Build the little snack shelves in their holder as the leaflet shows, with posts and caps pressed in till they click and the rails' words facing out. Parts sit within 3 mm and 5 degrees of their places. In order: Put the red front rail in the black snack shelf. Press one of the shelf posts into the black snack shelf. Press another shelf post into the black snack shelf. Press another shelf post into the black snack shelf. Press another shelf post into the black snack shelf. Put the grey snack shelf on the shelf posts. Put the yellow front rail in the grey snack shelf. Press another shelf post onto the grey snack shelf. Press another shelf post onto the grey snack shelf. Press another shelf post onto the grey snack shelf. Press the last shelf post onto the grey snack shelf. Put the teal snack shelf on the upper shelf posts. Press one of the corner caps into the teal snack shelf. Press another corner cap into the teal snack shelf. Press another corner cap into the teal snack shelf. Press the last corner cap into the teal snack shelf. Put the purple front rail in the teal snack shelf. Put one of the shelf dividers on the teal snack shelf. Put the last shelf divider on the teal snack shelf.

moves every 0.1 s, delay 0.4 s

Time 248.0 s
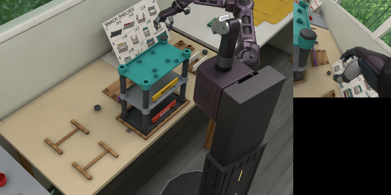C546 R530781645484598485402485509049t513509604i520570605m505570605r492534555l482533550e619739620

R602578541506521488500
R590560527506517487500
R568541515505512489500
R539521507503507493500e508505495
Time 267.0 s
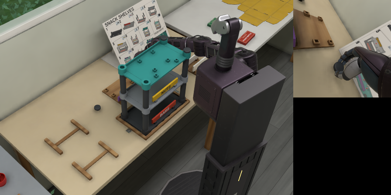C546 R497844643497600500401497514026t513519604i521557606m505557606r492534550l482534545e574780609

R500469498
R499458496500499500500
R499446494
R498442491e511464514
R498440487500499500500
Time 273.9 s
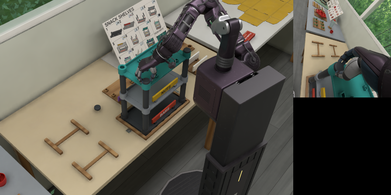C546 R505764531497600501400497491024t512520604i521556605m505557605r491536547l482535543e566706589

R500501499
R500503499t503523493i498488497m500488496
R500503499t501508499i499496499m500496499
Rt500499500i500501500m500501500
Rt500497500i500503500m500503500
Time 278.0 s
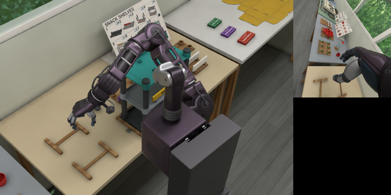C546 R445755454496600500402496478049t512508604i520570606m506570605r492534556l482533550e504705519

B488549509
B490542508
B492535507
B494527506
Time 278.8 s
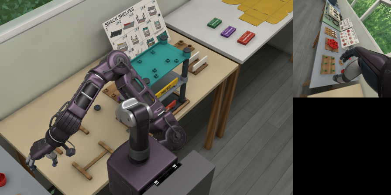C546 R421755415496600500404496473049t512508604i520570606m506570605r492534556l482533550e476705482

hold
hold
hold
hold
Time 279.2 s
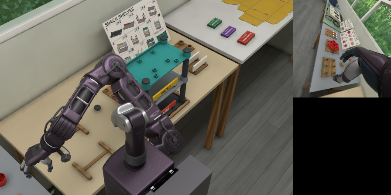C546 R420755413496600500404496473049t512508604i520570606m506570605r492534556l482533550e475705480

R496500502499502500500
R486500512496507500500
R471502528492515499500
R456507549488525498500
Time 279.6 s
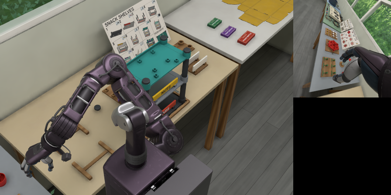C546 R420755413496600500404496473049t512508604i520570606m506570605r492534556l482533550e475705480

R445516572485534497500
R441529597484542496500
R445546622485548496500e502541531
R459566644487554495500e505546531
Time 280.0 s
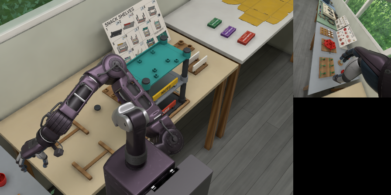C546 R410755423497600491400496491049t512508604i520570606m506570605r492534556l482533550e474710484

R484583658492556493500e508550530
R513597664496557491500e511554528
R543604662501556490500e514555525
R569600647506552489500e519554521
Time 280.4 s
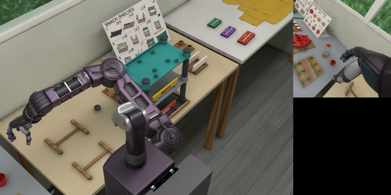C546 R389772467492596473414507550049t512508604i520570606m506570605r492534556l482533550e474726496

R589591630510547488500
R594573605513539488500e518543512
R590556582513531488500e516532506
R575537559512523490500
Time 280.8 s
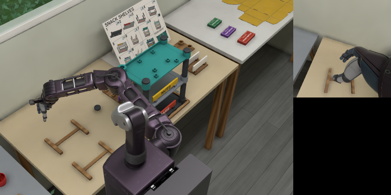C546 R401811529487597479472516595049t512508604i520570606m506570605r492534556l482533550e480747506

R554522538509515493500
R530510519505508496500
hold
hold
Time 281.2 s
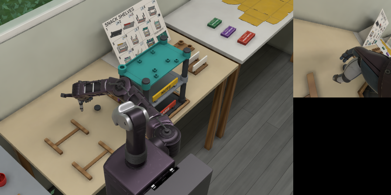C546 R436835565497600498517503598049t512508604i520570606m506570605r492534556l482533550e487761510

R499499498
hold
hold
hold
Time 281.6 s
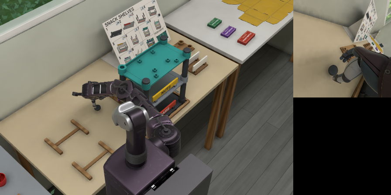C546 R444838570500600502524498597049t512508604i520570606m506570605r492534556l482533550e488764510

hold
hold
R500498498
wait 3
R500503498
R500508498
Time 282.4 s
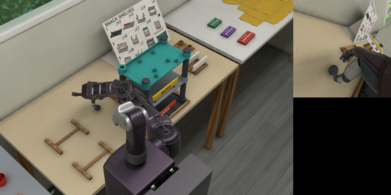C546 R444838570500600502524498597049t512508604i520570606m506570605r492534556l482533550e488764511

R500515498
R500518499501500499500
R500516499
R500512498
hold
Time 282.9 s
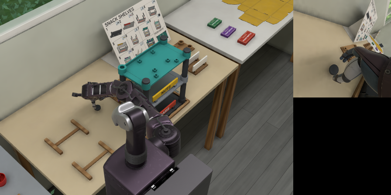C546 R444840570500600502524498597049t512508604i520570606m506570605r492534556l482533550e488766510

hold
R500499499
Rt500506500i500495500m500494500
Rt500513500i500489500m500488500
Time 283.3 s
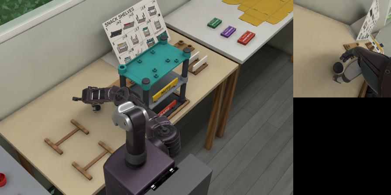C546 R444846569501600502524497597049t512508604i520570606m506570605r492534556l482533550e486771507

Ri500489500m500488500
Rt500511500i500487500m500489500
Rt500502500i500494500m500497500
Ri500498499m500498499
Rt501508498i499497499m499496498r500500499l501500499
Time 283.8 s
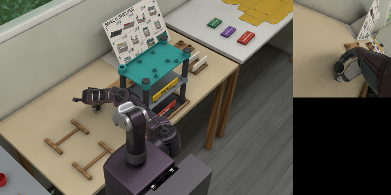C546 R444846569501600503524497597034t512516604i520563606m506562606r492534556l482533550e485771507

Rt502515496i499495498m499494497r500500497l501500498
Rt502517495i499493498m500493497
R500497499t501516496i499491498m500492497l501500498
R500494499r500500498l500500498
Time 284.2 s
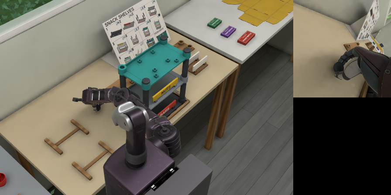C546 R444846569501600503524497597028t512517605i520558606m506558606r492534556l482533550e485771507

R500492499r500500498
R501493499r500500498l500500498
R500495499
Rr500500498l500501498
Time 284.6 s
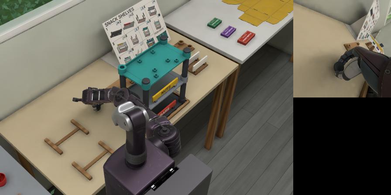C546 R444846570501600503524497597026t513520604i520558605m505558605r492534553l483533547e486771508

hold
R500499498
Rm500492498r500501498l500501499
hold
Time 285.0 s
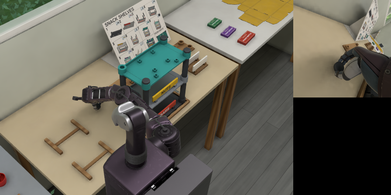C546 R444844570501600503524497597026t513519604i520558606m505558605r492533551l482533545e486769508

R500495499
R500488499500499500500
R500476499
R501464498500498500500r500501499l500501499
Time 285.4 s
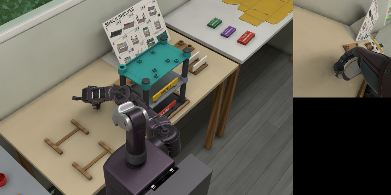C546 R444844570501600503524497597026t513519604i520558606m505557606r492534548l482534544e486769508

R502452498500497500500
R503443498500496500500
R504440497499496500500
R505438496499495500500
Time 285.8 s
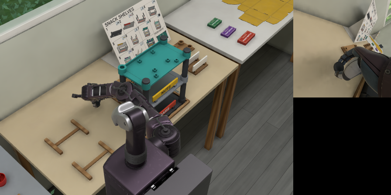C546 R444836570501600503522497597026t513519604i520558606m505557606r492535548l482535543e490763511

R507439495500493500500e526462504
R509439495500492500500e528464502
R513441494500490500500e531467501
R516441492499488500500e537470499
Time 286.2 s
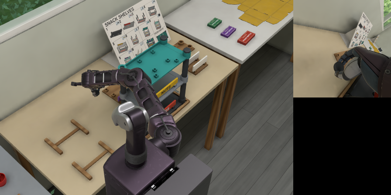C546 R445813569501600502517497599026t513519604i520558606m505557606r492535547l482536542e499748515

R521443490499485500500e541474498
R524445489499483500500e545478496
R528449487500481500500e548484495
R532452486500480500500e551489493
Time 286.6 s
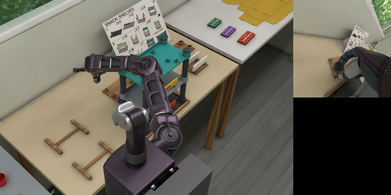C546 R450790567500600503503497600026t513519604i520558606m505557606r492535547l482536542e511734516

R536457484500479500500
R539462483499479500500
R539470483499481500500
R535480485499484500500
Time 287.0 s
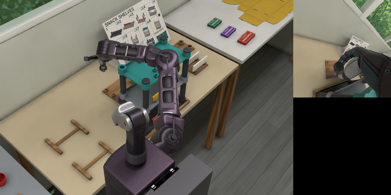C546 R460770563499600503479497598026t513519604i520558606m505557606r492535547l482536542e530727514

R527490488499487500500
R515498493500491500500
R506503497
R501504498
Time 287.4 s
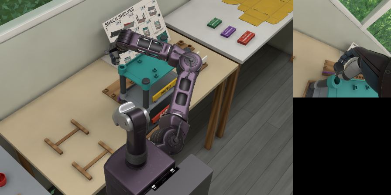C546 R475758557498600502454497589026t513519604i520558606m505557606r492535547l482536542e548730510

R500503499499500500500
hold
hold
R499500499
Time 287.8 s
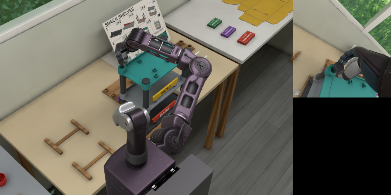C546 R479758555498600502447497585026t513519604i520558606m505557606r492535547l482536542e553733509

hold
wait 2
R499502498
R498504497
R498506497500500499500
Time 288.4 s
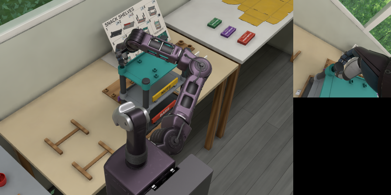C546 R479758555497600501447498585026t513519604i520558606m505557606r492535547l482536542e553733509

R499506498
R499505498
R500504499
R500503499
hold
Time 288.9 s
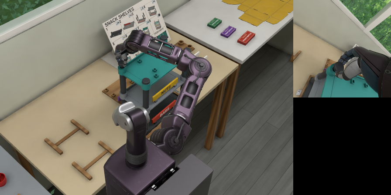C546 R479760555498600501447498585026t513519604i520558606m505557606r492535547l482536542e553733509

hold
R499499498
hold
R499501499t502523493i498488496m500488495r499501500
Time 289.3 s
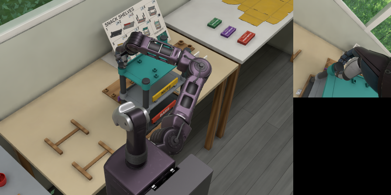C546 R479762555498600501447498585026t512519604i520558606m505557606r492535547l482536542e553734509

R499505499t502529490i498484495m499485494
R500510499499500499500t503529489
R500511499498500499500t503530489
R500510499498500499500m500485494
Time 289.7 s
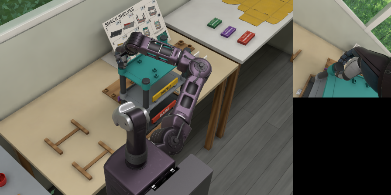C546 R479762555498600501447498585025t512519604i520557606m506557606r492535547l482536542e553734509

hold
R500506499
R500500499501500500500e503498498
R500496499
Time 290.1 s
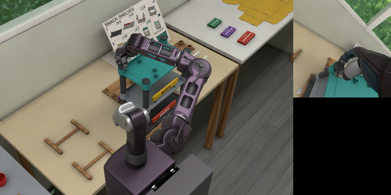C546 R479764555498600500447499585024t512520604i521557605m505557605r491536547l481536542e553735510

R500494498501500501500
R499494498
hold
hold
hold
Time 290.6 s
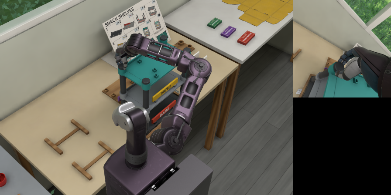C546 R479764555499600501447498585024t512520604i521557605m505557606r491536547l481536542e554734509

R499500499
R499502499t503523493i497488497m500489496
Rt501508498i499496499m500496499
Rt500499500i500501500m500501500
R500499498t500497500i501503500m500503500
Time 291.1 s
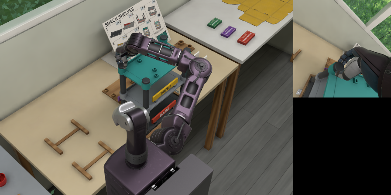C546 R479763555498600501448498585024t512520604i521557605m505557606r491536547l481536542e554734509

Rt500496500i500505500m500505500
Rt500493499i500509499m500509499r500498502l500499503
Rt500495500i499506500m500507499r501497503l501497504
Rt501498500m500504499r500500504l500499503
